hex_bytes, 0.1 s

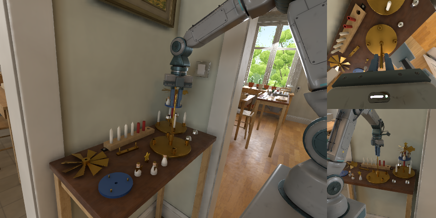R 65 161 671, 0 100 0, 99 0 12, 18. Base. Camera 369, 3 27 96, 100 -9 0

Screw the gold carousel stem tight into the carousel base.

8058078027FD802602D74800800800
